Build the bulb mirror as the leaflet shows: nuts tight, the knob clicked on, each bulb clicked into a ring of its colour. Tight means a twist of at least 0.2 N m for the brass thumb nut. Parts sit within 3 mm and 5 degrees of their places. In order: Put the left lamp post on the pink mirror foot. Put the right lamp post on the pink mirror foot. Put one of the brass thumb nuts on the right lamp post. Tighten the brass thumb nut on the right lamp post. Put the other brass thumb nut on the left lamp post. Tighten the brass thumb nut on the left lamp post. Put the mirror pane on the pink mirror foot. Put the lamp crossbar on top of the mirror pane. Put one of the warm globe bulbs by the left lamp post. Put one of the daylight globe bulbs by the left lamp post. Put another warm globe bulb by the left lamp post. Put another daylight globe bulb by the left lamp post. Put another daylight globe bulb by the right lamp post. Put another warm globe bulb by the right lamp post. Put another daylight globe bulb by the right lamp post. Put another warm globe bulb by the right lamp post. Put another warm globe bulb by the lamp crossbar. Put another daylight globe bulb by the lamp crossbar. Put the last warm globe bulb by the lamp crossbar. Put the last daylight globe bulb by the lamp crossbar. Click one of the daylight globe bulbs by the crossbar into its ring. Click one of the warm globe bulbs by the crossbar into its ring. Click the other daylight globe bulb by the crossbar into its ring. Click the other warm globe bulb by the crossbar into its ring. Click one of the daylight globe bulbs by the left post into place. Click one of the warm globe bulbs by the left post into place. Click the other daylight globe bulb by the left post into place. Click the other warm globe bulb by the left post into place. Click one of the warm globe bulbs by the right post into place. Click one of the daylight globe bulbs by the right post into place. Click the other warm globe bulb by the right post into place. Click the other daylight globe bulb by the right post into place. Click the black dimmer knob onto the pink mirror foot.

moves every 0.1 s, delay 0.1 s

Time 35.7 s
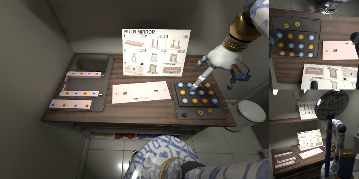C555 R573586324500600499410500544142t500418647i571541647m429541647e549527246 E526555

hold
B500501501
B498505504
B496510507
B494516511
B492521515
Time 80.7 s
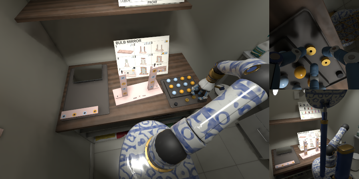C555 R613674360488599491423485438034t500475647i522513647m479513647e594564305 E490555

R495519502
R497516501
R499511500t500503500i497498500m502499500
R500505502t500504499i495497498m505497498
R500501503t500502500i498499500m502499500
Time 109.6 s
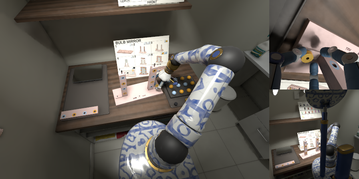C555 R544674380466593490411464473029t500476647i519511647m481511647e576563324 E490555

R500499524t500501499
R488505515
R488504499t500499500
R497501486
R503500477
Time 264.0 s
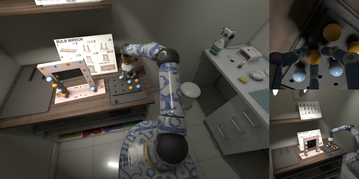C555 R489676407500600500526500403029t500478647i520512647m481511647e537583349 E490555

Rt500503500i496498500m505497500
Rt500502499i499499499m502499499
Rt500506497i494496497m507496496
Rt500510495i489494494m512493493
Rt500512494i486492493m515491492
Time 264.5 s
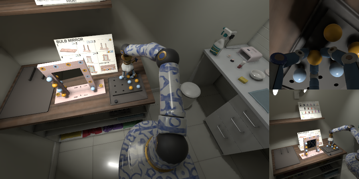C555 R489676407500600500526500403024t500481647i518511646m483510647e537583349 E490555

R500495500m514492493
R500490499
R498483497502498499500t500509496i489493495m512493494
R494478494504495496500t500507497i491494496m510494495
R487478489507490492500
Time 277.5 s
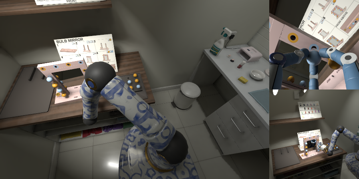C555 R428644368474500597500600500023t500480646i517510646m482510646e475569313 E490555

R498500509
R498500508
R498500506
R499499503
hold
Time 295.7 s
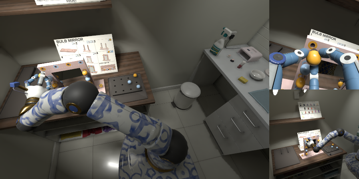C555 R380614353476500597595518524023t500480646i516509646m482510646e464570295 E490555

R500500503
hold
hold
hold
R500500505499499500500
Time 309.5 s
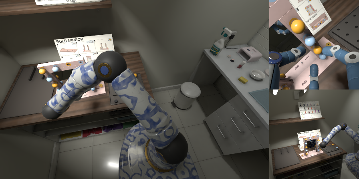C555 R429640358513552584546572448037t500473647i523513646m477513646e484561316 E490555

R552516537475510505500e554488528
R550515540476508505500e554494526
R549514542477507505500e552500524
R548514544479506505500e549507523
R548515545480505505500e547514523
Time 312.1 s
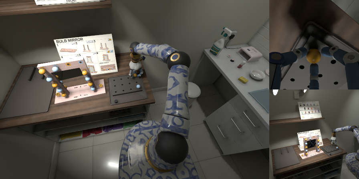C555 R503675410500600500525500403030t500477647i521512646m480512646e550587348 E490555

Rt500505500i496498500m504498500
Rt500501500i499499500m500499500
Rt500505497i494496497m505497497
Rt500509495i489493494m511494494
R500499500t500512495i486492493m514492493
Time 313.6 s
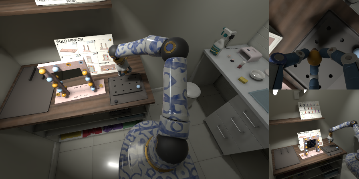C555 R482655400515592536543527414023t500482646i517510646m483510646e536563338 E490555

R458464464523486486500e459476473
R459464463523485486500e461480473
R459466463522484487500e463486476
R458469464522483487500e464492479
R456473466522482487500e463499482
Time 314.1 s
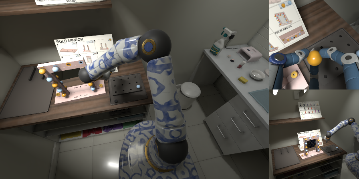C555 R460636382519563576571544446023t500482646i517510646m483510646e514550325 E490555

R454476469521481487500e463504484
R452479473521481487500e464509487
R450481476521481486500e464512488
R449482478521481487500e467513489
R450484482520481488500e472512490
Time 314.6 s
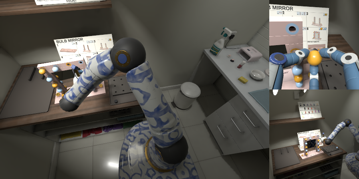C555 R434621367499526597593537491023t500482646i517510646m483510646e496552316 E490555

R458487489517484489500e479510492
R466489496513487491500e485508495
R479494502508492495500
R490498505504496498500
hold
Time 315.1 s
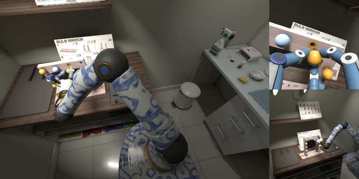C555 R413614362476501597596518523023t500482646i517510646m483510646e486557313 E490555

R500500502
Rm513494494
hold
hold
hold
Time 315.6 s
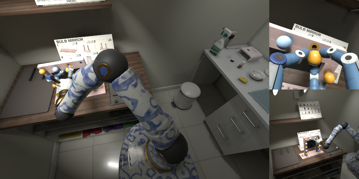C555 R412614363475500597595517525023t500482646i517510646m483510646e485557313 E490555

R499499505501500500500
R498499509
R497500510
R497500510
R498499508
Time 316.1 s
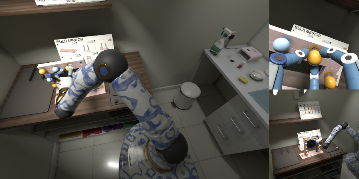C555 R411614366475499597595517525023t500482646i517510646m483510646e485558314 E490555

R499499506
hold
R500500502t500508497i490494495m511495495
Ri489493495m512494495
R500500501t500509496i488493494m512494494
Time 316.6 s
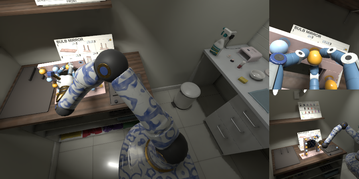C555 R410614368475499597595517525023t500481646i517510646m483510646e485559314 E490555

Rt500507497i490494496m510495496
Rt500503499i497498499m503498499
Rt500499500i500501500m499500500
Rt500499500i501501500m499501500
Rt500498500i501501500m498501500
Rt500498500i502501500m498501500
Rt500494500i504502500m496502500
Ri504502500
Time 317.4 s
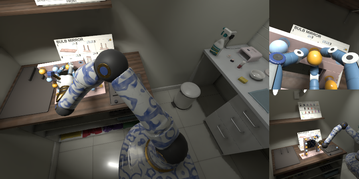C555 R410614369475499597595517525028t500479646i519511646m481511646e485559314 E490555

hold
Rt500498500
R500500499
R502500495
R505499489500501500500
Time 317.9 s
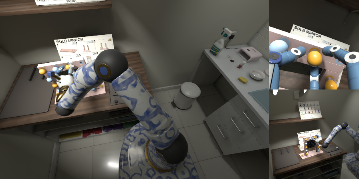C555 R410614368475499597595517525037t500473646i523513646m478513646e485559314 E490555

R513498484497503501500m499500500
R524497482493506502500e513486495
R540493487486511503500e526477495
R553491494481515504500e537469492
R560491499477518505500e544466488
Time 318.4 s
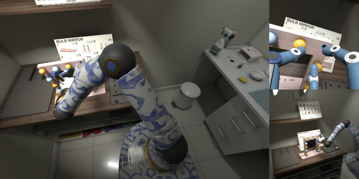C555 R424612361486513598597523511037t500473646i523513646m477513646e491552312 E490555

R562493503475520505500e547468484
R561496507475520506500e546472482
R558498510476521508500e541478483
R554502514477522509500
R550507516478523510500
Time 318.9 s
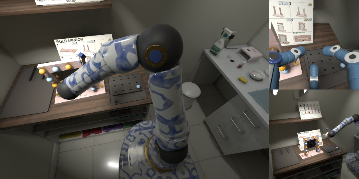C555 R456611364514552584589530466038t500473646i523513646m477513646e514536303 E490555

R547512518480524511500
R544516519482524512500
R540520517484524512500
R539524515486525513500
R537529513487526514500
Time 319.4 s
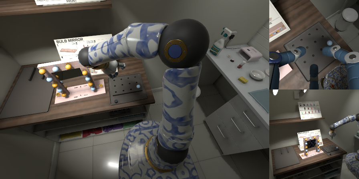C555 R480621372529581551558527424038t500473646i523513646m477513646e526534304 E490555

R534532511488526515500e521510521
R533538510489525516500
R531541510490525516500
R529545510490525516500
R528549511490525515500
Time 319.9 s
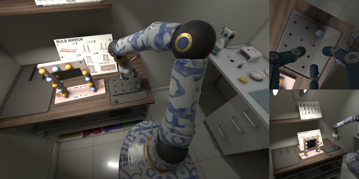C555 R497641376520596520509519402038t500473646i523513646m477513646e537540315 E490555

R526550512490525515500
R522547512492523514500
R517536509494517510500
R511524506497511506500
R505512503499506503500
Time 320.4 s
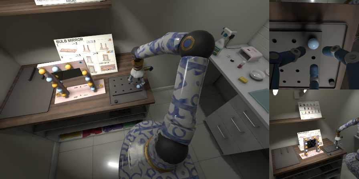C555 R508664381502600500468501405038t500473646i523513646m477513646e549553329 E490555

hold
hold
hold
hold
R501507500
R501514500
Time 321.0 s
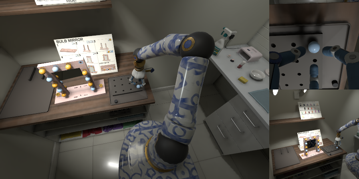C555 R509666382500600500465500406038t500473646i523513646m477513646e550555330 E490555

R501519500
R501519500t500503500i498499500m501499500
R501515500t500505500i496498500m503498500
R501510500
R500505500t500505500i496498500m503498500
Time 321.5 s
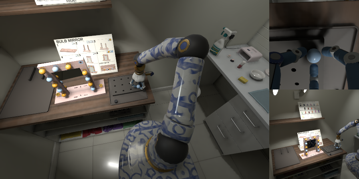C555 R510675382500600500465500406033t500476646i521512646m478512646e550559334 E490555

Rt500505500i496498500m503498500
Rt500505500i496498500m503498500
Rt500500501i496497500m504498500
Rt500503499i496498499m503499499
Rt500507496i492495495m508496496
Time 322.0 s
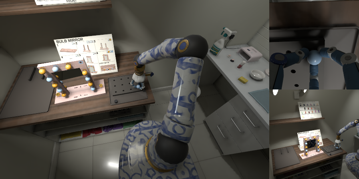C555 R509676382500600500465500406026t500480647i518510647m481511647e550560334 E490555

Rt500512494i487493492m513493493
R500496500
R499491500t500510496
R495485499502499499500
R488482497505497496500
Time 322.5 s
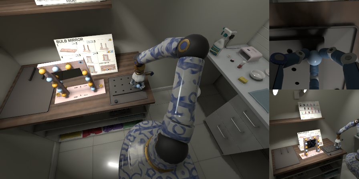C555 R509673382500600500465500406023t500482646i517510646m482511646e550559334 E490555

R476486495510493492500
R466493494514490488500
R458500494518488486500e444490493
R454504494520487484500e438498494
R454504495521486483500
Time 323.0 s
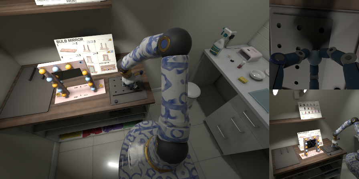C555 R494669380517595525483528405023t500482646i517510646m482511646e532551329 E490555

R456502496521485483500
R458498496520484483500
R460495494520483483500
R463491492520483483500
R466487489519482483500
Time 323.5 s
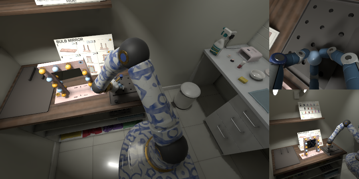C555 R472668378530571563523559423023t500482646i517510646m482511646e501556325 E490555

R469482486518482483500
R471478483517482483500i487494494m512492494
R472472481516482482500
R472468481516481481500e481500479
R472463482516481481500
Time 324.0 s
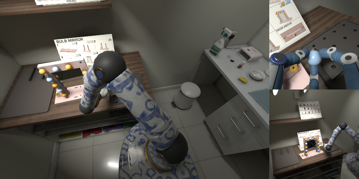C555 R455655371521539590564564458023t500482646i517510646m481510646e484560314 E490555

R473460485515482481500
R473456488514482480500
R473453491513482480500
R473452495513482480500
R473452498512482481500
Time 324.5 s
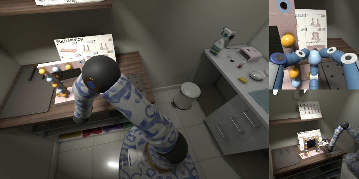C555 R439631365496511599591541499023t500482646i517510646m481510646e481554302 E490555

R476459502510484484500
R481467506508488487500
R488480508505493492500
R494491506502496497500
R498497504
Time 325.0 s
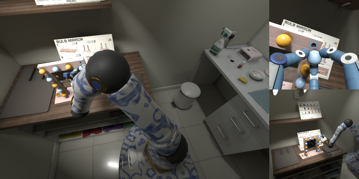C555 R428614367476500597596518523023t500482646i517510646m481510646e487546296 E490555

hold
hold
hold
R499500504501499500500
R498500508501498500500
R498499509
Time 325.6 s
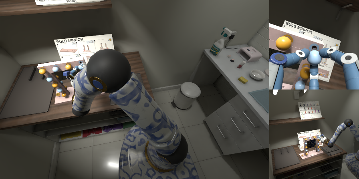C555 R428614368474500597595517525023t500482646i517510646m481510646e488546297 E490555

R498499508
R498499507
R498500507
hold
hold
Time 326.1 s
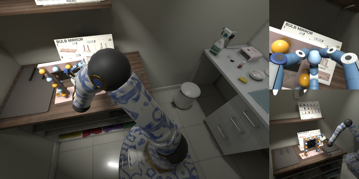C555 R427614372473499596595517526023t500482646i517510646m482510646e488547299 E490555

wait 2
Rt500505498i494497498m506496497
Rt500501500i499500500m501500500
Rt500499500i501500500m499500500
Rt500498500i501501500m499501500
Rt500498500i501501500m498501500
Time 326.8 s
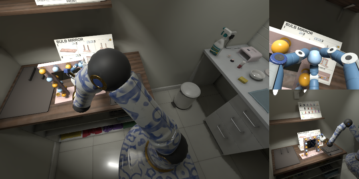C555 R427614372473499596595517526025t500481647i518511646m481511646e488547299 E490555

Rt500497500i502502500m497501500
Rt500494500i504503500m496502500
Ri504502500m497502500
hold
hold
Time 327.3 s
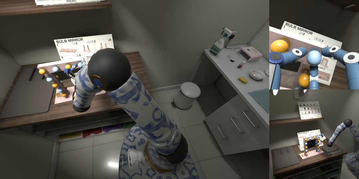C555 R427614372473499596595517526035t500475647i522513646m477513646e488547299 E490555

R501500497m500500501
R502500493
R506499487499502501500
R511497481498504504500e504495495
R517495480497509509500t500494500i505503500m496503500
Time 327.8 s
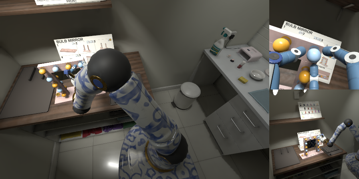C555 R428614369474500597595518525037t500473647i523514646m476513647e488546297 E490555

R523493485495514514500t500489500i510505500m491506500
R527491490494518518500t500484500i514508500m486508500
R530490494494521521500t500482500i516509500m484509500
R531490497495522522500t500483500i515509500m484509500
R531491500497522523500
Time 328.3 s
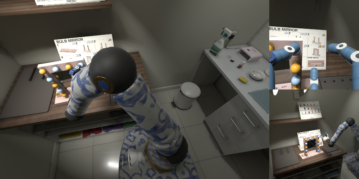C555 R441610362499505600590544499067t500458647i535520647m465521647e491542294 E490555

R529491503498522523500
R529492506499522523500
R529493508500522523500
R528494510502522523500
R527494512502522523500i501500500
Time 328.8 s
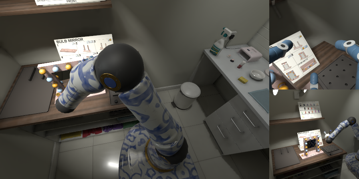C555 R458606364533515593557576468090t500447647i546526647m454527647e495540294 E490555

R527494514503522522500
R526494515503521522500
R525494516504521522500
R524494516504522522500
R523494516504522522500
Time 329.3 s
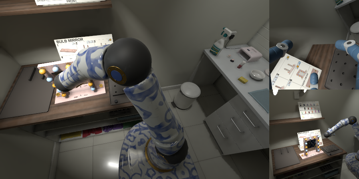C555 R472603370558529576506591460091t500447647i546526647m454527647e499539297 E490555

R522494515504521521500
R521494515505521521500
R520493514505522521500
R520492514505523520500
R519492513505523520500
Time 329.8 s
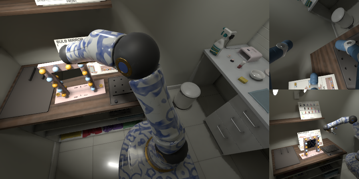C555 R484601378569550553456586476091t500447647i546526647m454527647e503539301 E490555

R518493512505523520500
R518492510505523519500
R516492509505523518500
R515492507505524518500
R515493506505525519500
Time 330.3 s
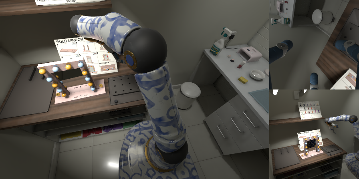C555 R494597383565570529425565510091t500447647i546526647m454527647e508540306 E490555

R514493504504525518500
R512493503504525517500
R511494501504525516500
R510496500505525516500
R509497499504525515500
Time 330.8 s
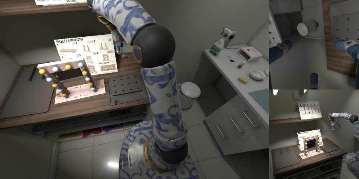C555 R500594384548587509423537551091t500447647i546526647m454527647e513540309 E490555

R508498498504524514500
R506500498503521512500
R504500498502515509500
R502500499501508505500
hold
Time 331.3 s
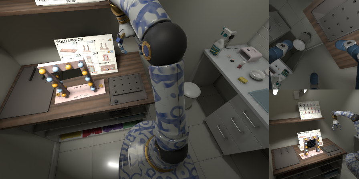C555 R503594383528596500443516581091t500447647i546526647m454527647e518538309 E490555

hold
R500500500500500500500
hold
B500502500
B501508500
B503517500
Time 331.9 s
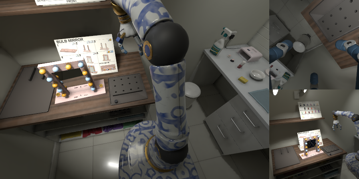C555 R503594383526596500445515582091t500447647i546526647m454527647e519538309 E490555

B505526501
B506535501
B507542501
B508547500
B509552501
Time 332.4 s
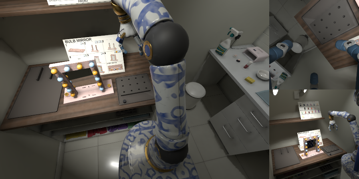C555 R503594383526596500445515582091t500447647i546526647m454527647e521538309 E490555

R500500500 B510555501
B510557501
B510556501
B509555501
B509553501
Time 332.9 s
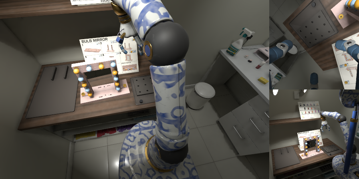C555 R503594383526596500445515582091t500447647i546526647m454527647e522538308 E490555

B509549501
B508542501
B506535500
B504528500
B503519500
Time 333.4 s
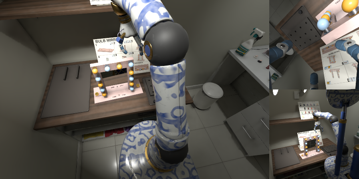C555 R503594383527596500445515582091t500447647i546526647m454527647e521538308 E490555

B502510500
hold
hold
hold
hold
